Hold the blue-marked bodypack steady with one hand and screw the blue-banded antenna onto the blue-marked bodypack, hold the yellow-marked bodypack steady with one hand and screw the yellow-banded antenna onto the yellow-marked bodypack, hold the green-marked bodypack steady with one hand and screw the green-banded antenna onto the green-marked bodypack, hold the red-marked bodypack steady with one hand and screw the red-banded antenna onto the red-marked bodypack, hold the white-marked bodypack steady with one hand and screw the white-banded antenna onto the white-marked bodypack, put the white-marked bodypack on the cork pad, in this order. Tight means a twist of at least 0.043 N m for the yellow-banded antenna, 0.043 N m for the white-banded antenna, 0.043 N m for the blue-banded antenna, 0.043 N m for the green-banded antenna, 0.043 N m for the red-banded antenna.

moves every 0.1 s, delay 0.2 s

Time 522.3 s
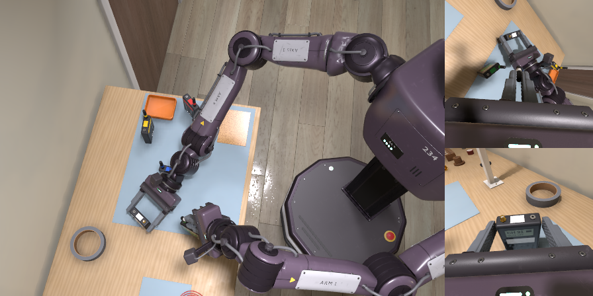C568 R437807319437541434427501569068e518738419 L478757309446576536474444579008e585728272

R501499500500500500490
R502499500500500500490
R502499500500500500490
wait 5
R501493500
R502486500501500501500
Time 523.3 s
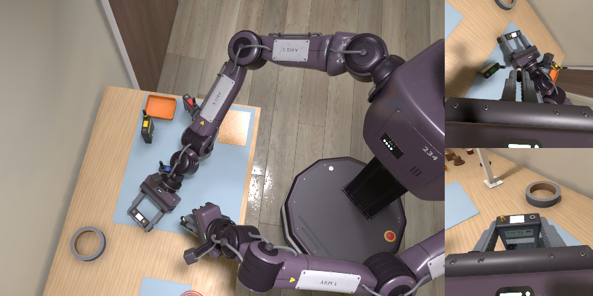C568 R437807319437541434427500569064e518737419 L478757309446576536474444579008e585728272

R505472499502498506500
R510461499505495511500
R519455498511491519500
R528454497516488527500
R533455496517488531500
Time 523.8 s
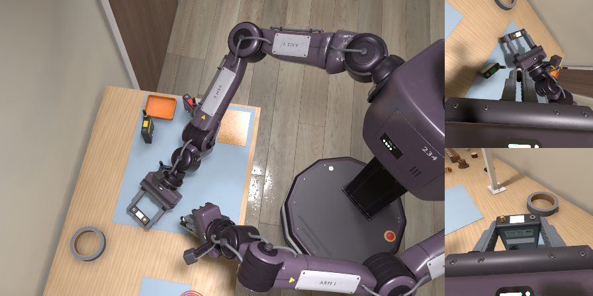C568 R439797319436539433425491566064e518733424 L478757309446576536474444579008e585728272

R534457494517489531500e503485512
R533462493514491526500
R530467492510494519500
R522477493506497510500
R514486495
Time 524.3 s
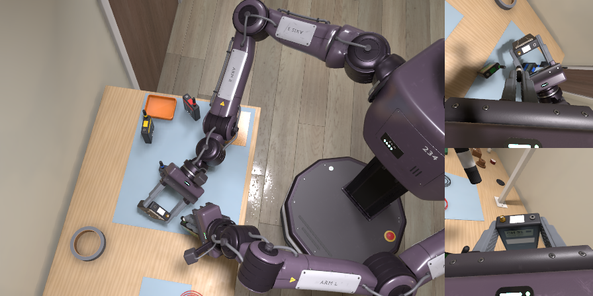C568 R456774317433526430434436540064e521724433 L478757309446576536474444579008e585728272

R507493497
R503497499
hold
hold
L500501500
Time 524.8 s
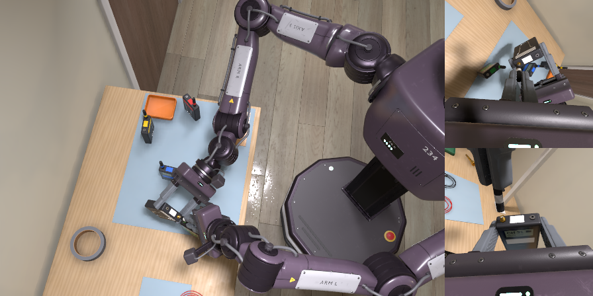C568 R463767315433524430439429534064e521722435 L478757309446576536474444579008e585728272

L498503500
L497504501501500501500
L498504502
hold
R502498500500500501500
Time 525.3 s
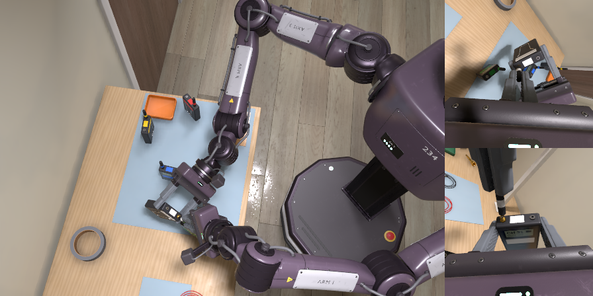C568 R463767315433524430439429534064e521722435 L476759309445575537475443578008e585728273

hold
hold
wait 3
L503500501
L504500502
L505501502500499500500
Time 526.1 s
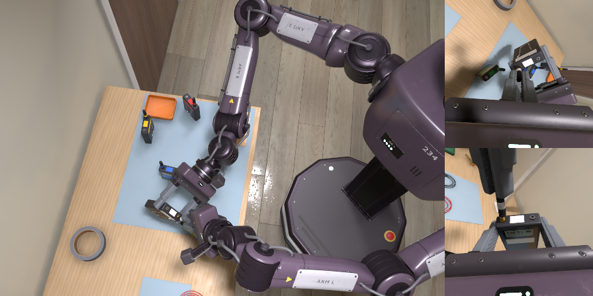C568 R462767315433523430439428534064e521722435 L476759309445575537475443578008e585728273

L504501502499497503500
L504501502497496507500
L504501501497495508500
L503501501498495507500
L501501500499497504500
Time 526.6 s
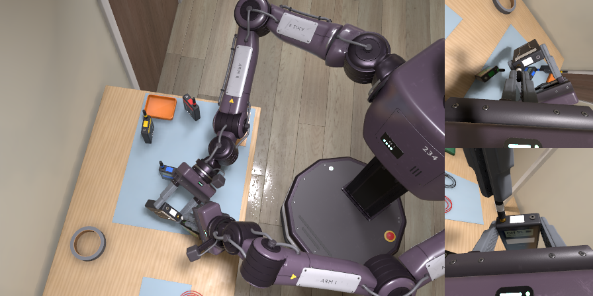C568 R463767315433523430439428534064e521722435 L477760310440573533475444579008e588734270

L500500500497501503500
R501499500 L500500499484515507500
L501499499470530513500
L502499499465536515500
L502499499466534514500
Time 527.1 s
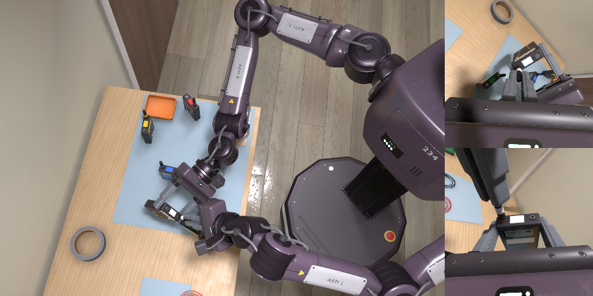C568 R462767315433523430440428534064e521722435 L477761311433569528486451586008e590737268

L503497499479521509500
L504497499
L504497499499501501500
L504496499
hold
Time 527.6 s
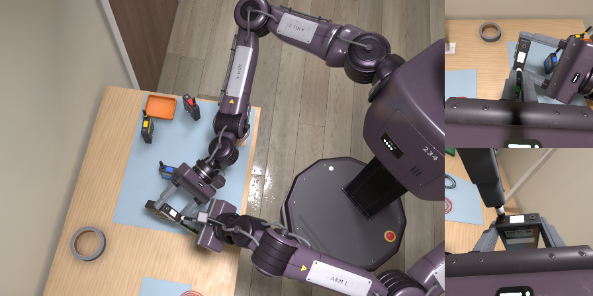C568 R463767314433523429439428534064e521722435 L477760310433569528535495594008e591731263

hold
hold
L501499500485516507504e498486497
L500500501468533513500
L501499500462539515500
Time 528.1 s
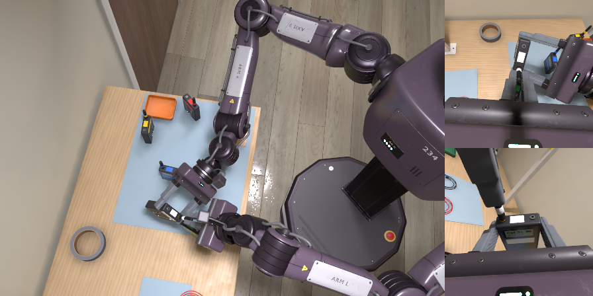C568 R463767314433523429439428534064e521722435 L478760310433569528538499592008e591731263

L502499499462540516500
L502499499463540516500
L502498499463539516500
L502498500462539517500
L502498500462539517500
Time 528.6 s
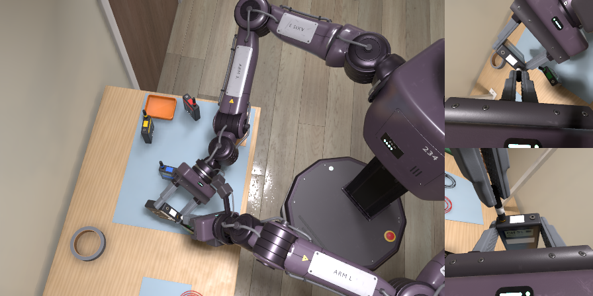C568 R463767314433523430439428534064e521722435 L477760310434570529575562521008e591718260

L502499500462539516500
L502499500462539516500
L502499500462540516500e499474506
L502499500463540516500
L502498500463539516500
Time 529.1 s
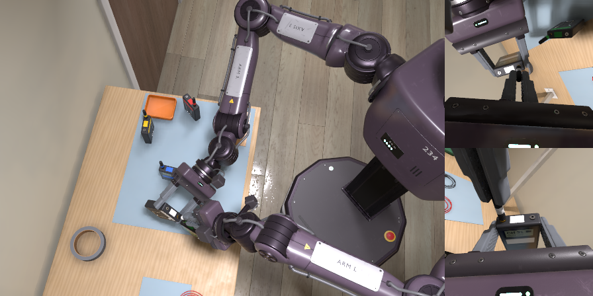C568 R463767314433523430439428534064e521722435 L477760310434570528532560427008e592706259

L503498499463539516500
L503499499462539516500
L502499499462539517500
L502499500463540516500
L502499499462539516500e497478519
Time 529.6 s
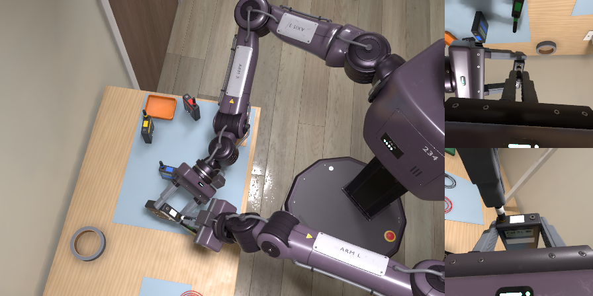C568 R463767314433523430439428534064e521722435 L477760310434569528455493411008e592692263

L502499499462539516500e497484516
L502499499462539516500e497497507
L502499499463539516500e498501503
L502499499463539516514
L502498499462539516512
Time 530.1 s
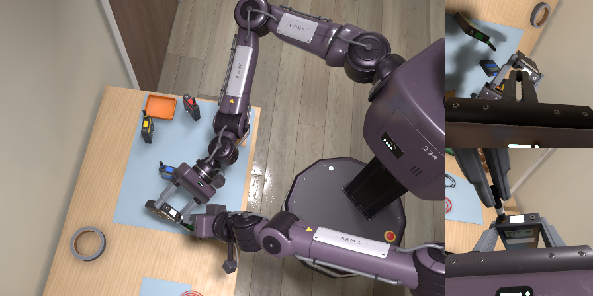C568 R463767315433523430439428534064e521722435 L477760311434569528426433491008e592683270

L502498500465537515500
L502498500478523509500
L502499500495505502500
L502500499515484494500
L502499499531468487500
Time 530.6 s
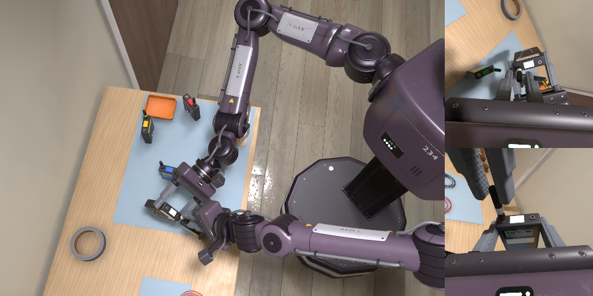C568 R462767315433523430439428535064e521722435 L477760310434570528460436565020e591677277

L502499499537461484500
L502499500537461484500
L502499501537461485500
L501499500537461484500
L502499500537461484500
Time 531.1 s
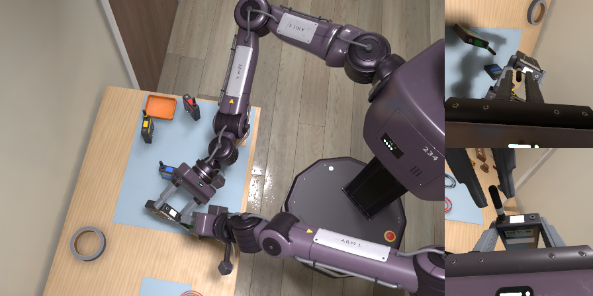C568 R463767314433523430439428534064e521722435 L477760310434570529425435486020e592684268

L502499500537461484500
L502499500537461484500
L501499500537461484500
L502499500537461485500
L502499500536461485500
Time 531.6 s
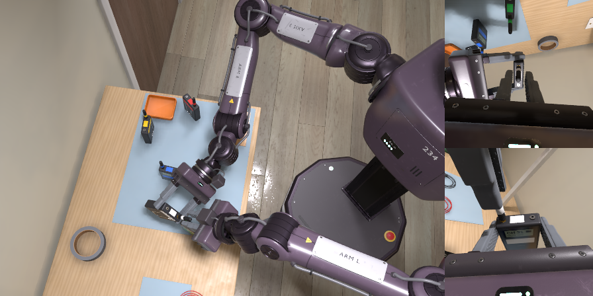C568 R463767314433523430439428534064e521722435 L477760310434570529457497410020e592697261

L502499500537461484500
L502499500537461484500
L501499500537461484500
L501499500537461484500
L502500500537461484500
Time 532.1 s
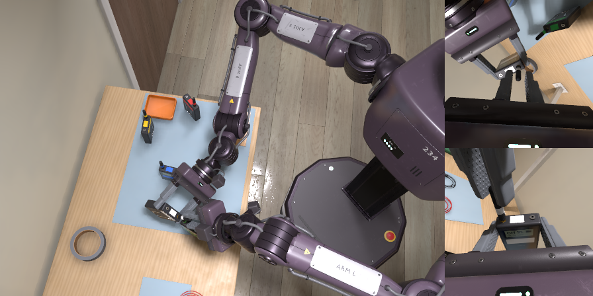C568 R463767315433523430439428534064e521722435 L477760310434570528535562429020e592711259

L502499501537461484500
L502499501537461484500
L502499500537461484500
L502499500537461484500
L502499500537461484493e497516510
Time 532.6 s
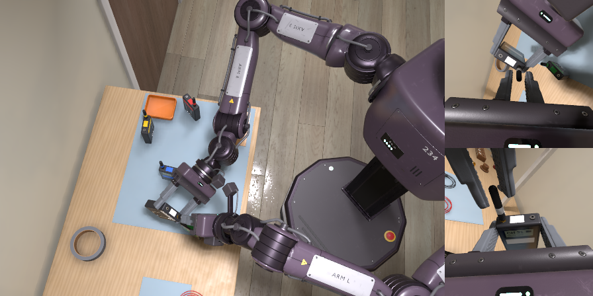C568 R463767315433523430439428534064e521722435 L477760310434570529575561524020e591724261

L502499500537461484500
L501499500534463486500
L502500500521477491495
L502499500507493497495
L502499499501499500497
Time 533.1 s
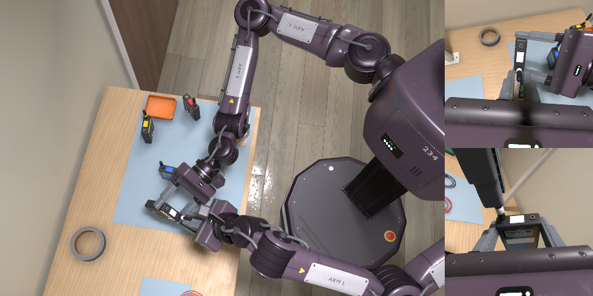C568 R463767315433523430439428534064e521722435 L477760310434570528541502591009e590734266

hold
L502499499500500500497
hold
hold
L501498500484516507500
L502498500469533514500
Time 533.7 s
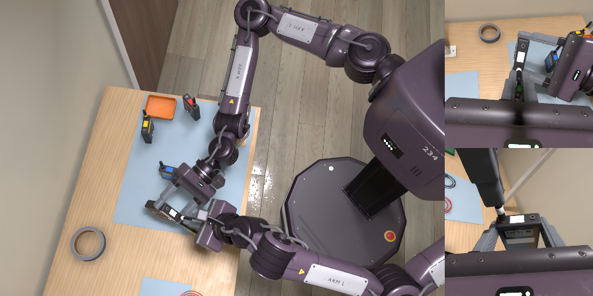C568 R463767314433523430439428534064e521722435 L477760310434570528538498592008e590735266

L502498500464538516500
L502499499464538515500
L502499500464538516500
L502499500464537516500
L502498500464538516500
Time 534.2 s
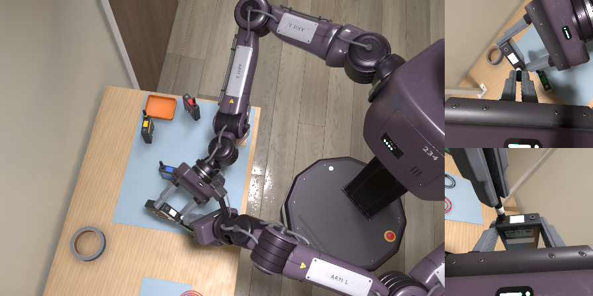C568 R462767315433523430439428535064e521722435 L477760310434570529574554539008e591727263

L502498500464538515500
L502499500464537516500
L502499500464538516500e500475499
L502499499464538515500
L502498499464537516500
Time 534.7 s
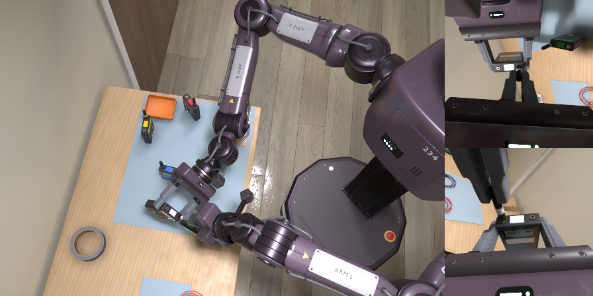C568 R462767315433523430439428534064e521722435 L477760310434569529547568444008e591716259

L502499500464538516500
L502499500464538515500
L502499500464537516500
L502499500464537516500
L502499499464538515500
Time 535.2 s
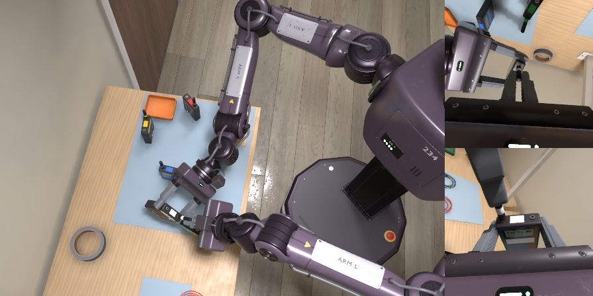C568 R463767314433523430439428534064e521722435 L477760310434570529473514405008e592703260

L502499499464538515500
L502499499464538516500
L502499500464538516500
L502499500464538516500
L502499500464537515512
